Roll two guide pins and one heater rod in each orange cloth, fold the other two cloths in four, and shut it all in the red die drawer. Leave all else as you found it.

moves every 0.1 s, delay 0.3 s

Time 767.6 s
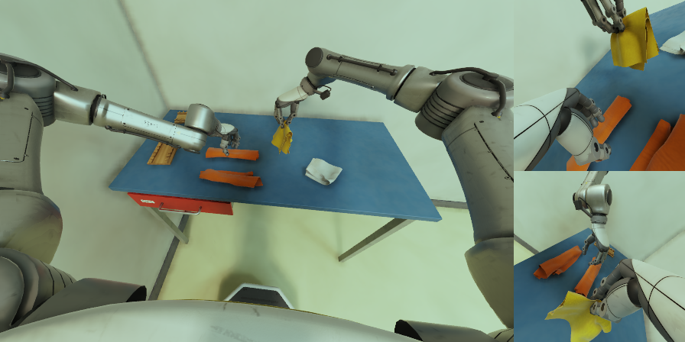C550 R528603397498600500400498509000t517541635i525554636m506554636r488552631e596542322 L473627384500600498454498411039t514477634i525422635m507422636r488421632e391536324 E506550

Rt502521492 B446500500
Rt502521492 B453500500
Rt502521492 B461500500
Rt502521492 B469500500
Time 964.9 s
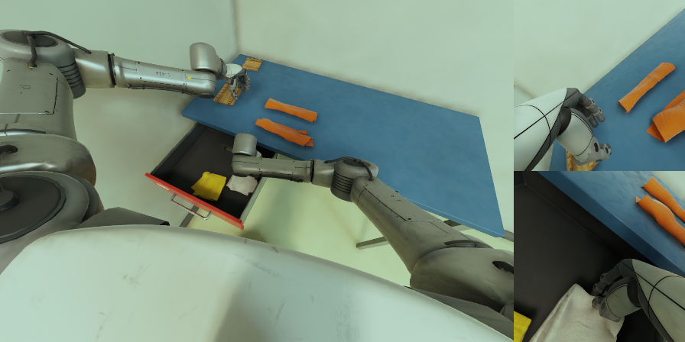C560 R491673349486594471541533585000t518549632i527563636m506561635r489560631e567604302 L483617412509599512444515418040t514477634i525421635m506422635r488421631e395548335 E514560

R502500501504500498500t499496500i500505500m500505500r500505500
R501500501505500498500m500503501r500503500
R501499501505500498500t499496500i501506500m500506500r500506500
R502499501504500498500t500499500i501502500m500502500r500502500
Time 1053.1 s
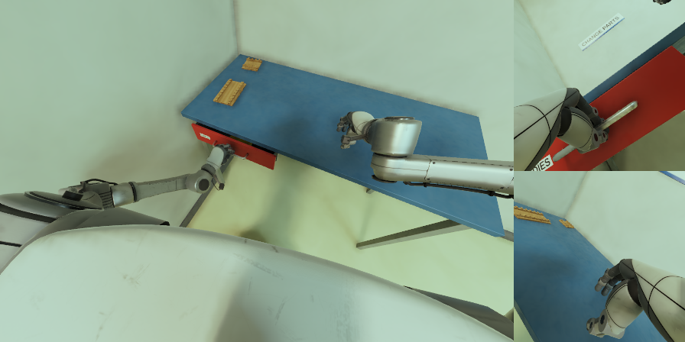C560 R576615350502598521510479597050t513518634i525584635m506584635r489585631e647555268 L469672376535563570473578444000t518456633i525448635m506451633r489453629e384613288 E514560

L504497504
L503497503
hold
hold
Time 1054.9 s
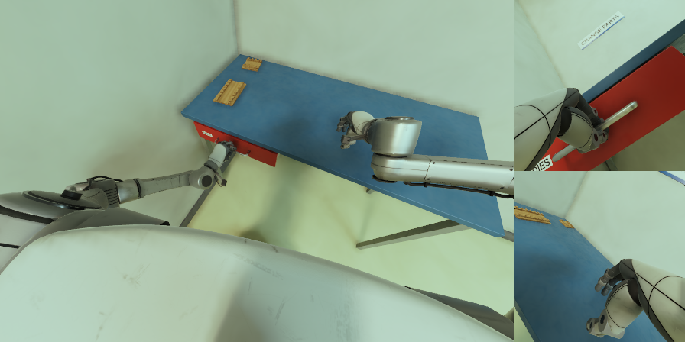C560 R576615350502598521510479597050t513518634i525584635m506584635r489585631e647555268 L471672380535563570473578444000t518456633i524448635m506451633r489453629e387614291 E514560

Lt502491497i499505498m500501499
Lt500501500i500499500m500499500
Lr500499500
Lt500500499i500499500m500499500r500498500
L500499499i500499500m500498500
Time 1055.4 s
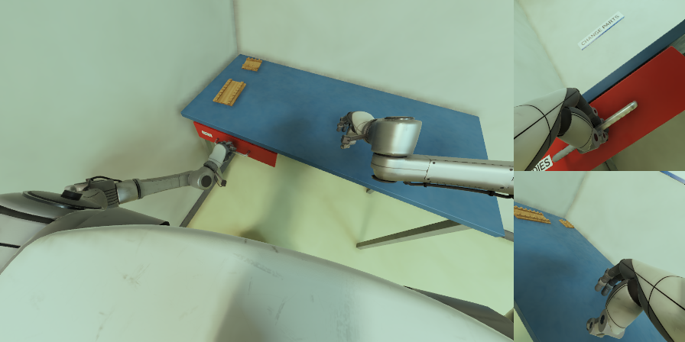C560 R576615350502598521510479597050t513518634i525584635m506584635r489585631e647555267 L471672379535563570473578444000t517457634i524447635m506451633r489453629e386613290 E514560

Lt500501499i500497500m500496500r500496500
Lt499505500i500491500m501490501r500490501
Lt498511500i500487500m501485502r500482502
Li501489500m500487502
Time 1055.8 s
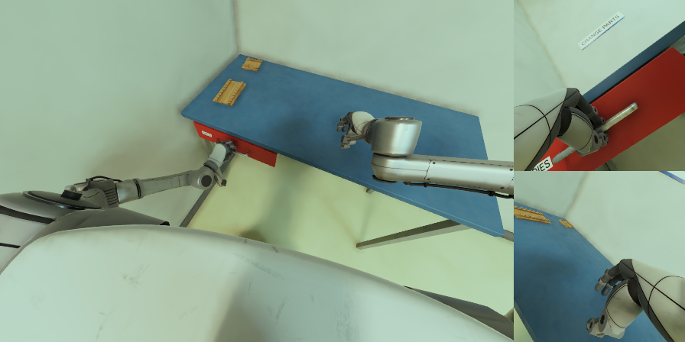C560 R576615350502598521510479597050t513518634i525584635m506584635r489585631e647555268 L471672380535563570473578444000t517460633i524446635m506450632r489452629e386613291 E514560

Lt499505500m500490502r500490501
Lt500500501m500491503r500496500
L500499500t500500501i501495501m500488503r500495500
L500498499t500502501i500492501m500484503r500494500
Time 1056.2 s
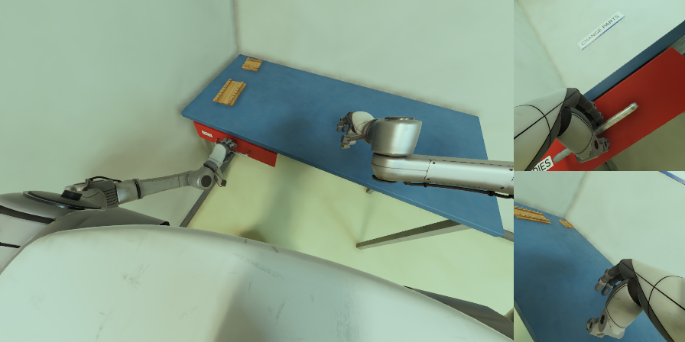C560 R576615350502598521510479597050t513518634i525584635m506584635r489585631e647555268 L471672379535563570473578443017t515470633i524434635m506439633r489435631e386613291 E514560

L499497498t500500501i500494501r500497500
L499496498t500503500i500492501m500483503r500496500
L500496499t499506500i500490500m500481502r500494500
Li500494499m500482501
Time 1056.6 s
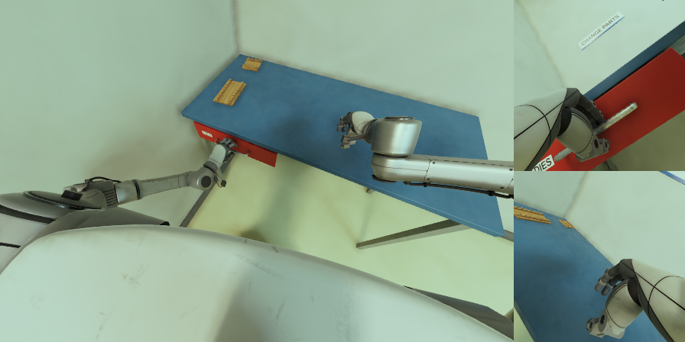C560 R576615350502598521510479597050t513518634i525584635m506584635r489585631e647555268 L470672379535563570473578443023t515470634i525430635m506433634r489428631e386613290 E514560

L501498501m500483501r500496500
Li500498500
Li500500501
Li500501501
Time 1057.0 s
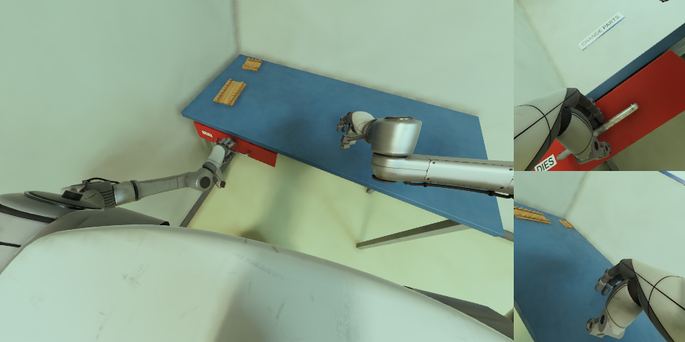C560 R576615351502598521510479597050t513518634i525584635m506584635r489585631e647555268 L470671378535563570473578444038t514476635i525421635m506422634r489422631e385613290 E514560

Li500502500m500488502
L501497502i500501500r500499500
L499494497
L497491492t500501500i500499500
L495489488m500493502
L493488486i500499500m501499501r500499500
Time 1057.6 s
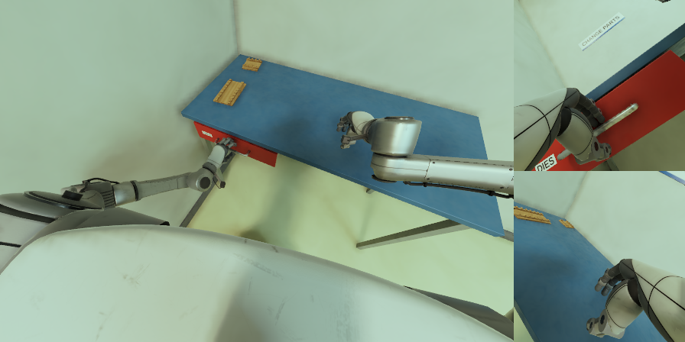C560 R576615351502598521510479597050t513518634i525584635m506584635r489585631e647555268 L470671378535562570473578444039t514477635i525422636m506420635r489422631e385613289 E514560

L493487485i500499500m500508500
L493486486t500501500i500498500m500509499r500499500
L493485486500500500500m500508498r500499500
L493484485499499501500t500502500m500503499r500498500
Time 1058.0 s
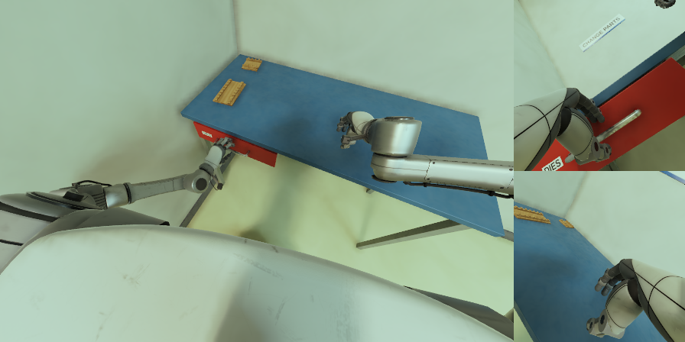C560 R576615350502598521510479597050t513518634i525584635m506584635r489585631e647555268 L467667373535563570473578443046t514477635i525422636m506410637r489421631e380611286 E514560

L492482484497500501500i500499500
L491480483496500502500e483483492
L491477484496500502500t500502500i500498500m500498500r500498500
L492476485496500502500t500501500i500499500m500499500r500499500
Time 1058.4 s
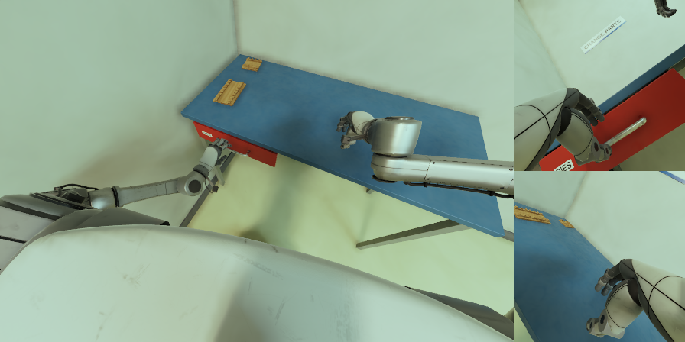C560 R576615350502598521510479597050t513518634i525584635m506584635r489585631e647555268 L465661367534564569472577442043t514478635i525420636m507419636r489419631e375607281 E514560

L493475487496500502500t500503500i500497500m500498500r500498500
L495475488496500502500t500501500i500499500m500500499r500499500
L497474492494500503500t499503500i500497500m500497500r500497500
L498473494492500504500t500501500i500499500m500499500r500499500e490476507
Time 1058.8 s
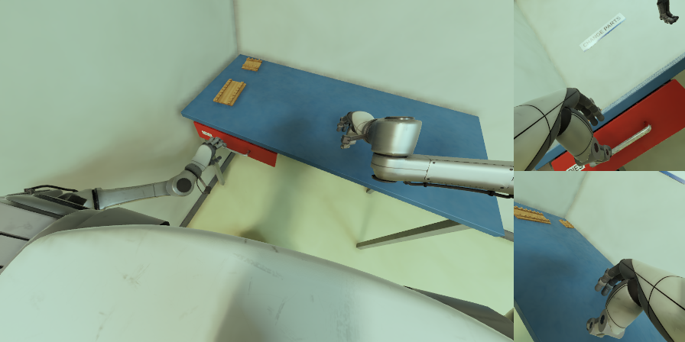C560 R576615350502598521510479597050t513518634i525584635m506584635r489585631e647555268 L461652361532569565470572438046t514480634i525418636m506418636r489417631e367599277 E514560

L500472495492500504500t499504500i500496500m500496500r500496500e491472513
L501471496492500504500t500501500i500499500m500499500r500499500
L501471497492500505500t499504500i500497500m500496500r500496500
L502472497492500505500i500497500m500497500
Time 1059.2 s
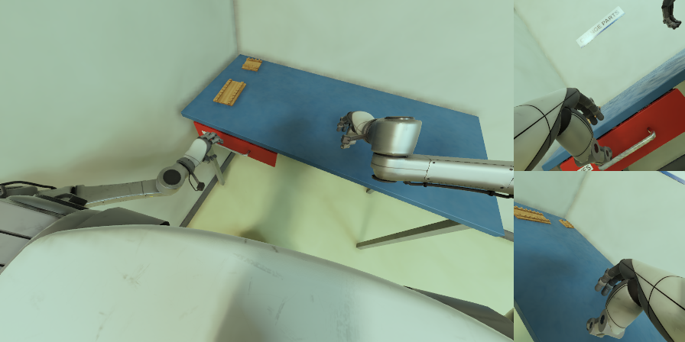C560 R576615351502598521510479597050t513518634i525584635m506584635r489585631e647555268 L459642357529577558467564431050t513482635i525416636m507416635r489415631e362590276 E514560

L501482497495500503500
hold
hold
L500499499
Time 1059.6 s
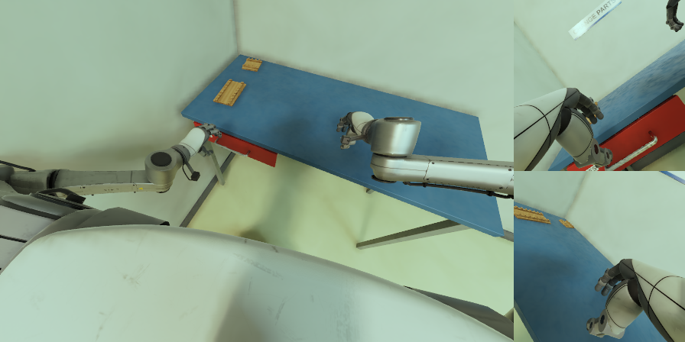C560 R576616350502598521510479597050t513518634i525584635m506584635r489585631e647556268 L459630355524585547463553424057t513486635i525413636m507413635r489412631e359577283 E514560

hold
hold
hold
hold
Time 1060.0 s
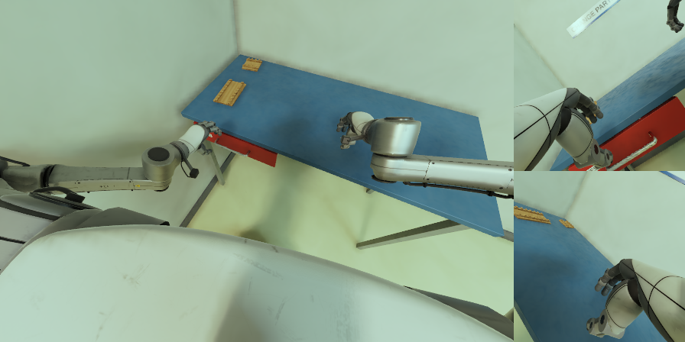C560 R576616350502598521510479597050t513518634i525584635m506584635r489585631e647556268 L459629355523586546462552423059t512487635i525411636m507411635r489411631e358575284 E514560

hold
hold
hold
hold
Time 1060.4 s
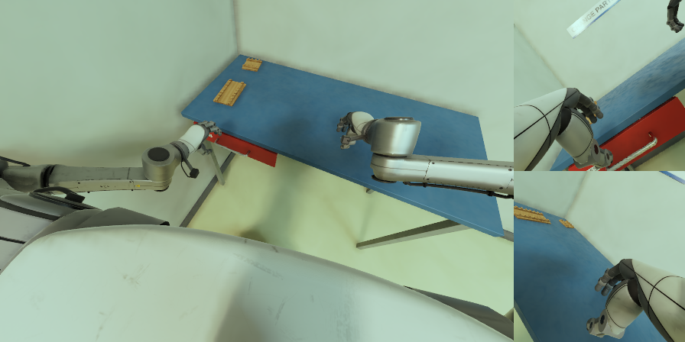C560 R576616350502598521510479597050t513518634i525584635m506584635r489585631e647556268 L459629355523586546462552423059t512487635i525411636m507411635r489411631e358575284 E514560

hold
hold
hold
hold
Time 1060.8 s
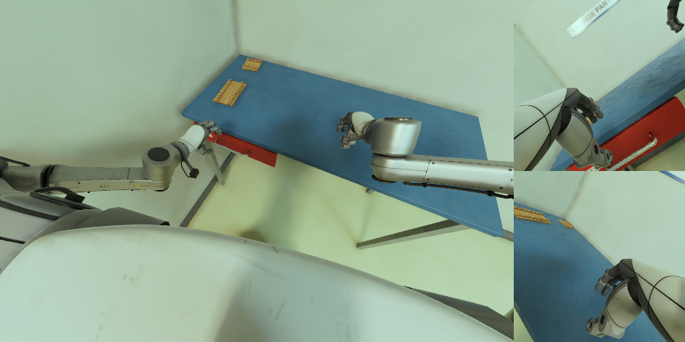C560 R576616350502598521510479597050t513518634i525584635m506584635r489585631e647556268 L459629355523586546462552423059t512487635i525411636m507411635r489411631e358575284 E514560

done
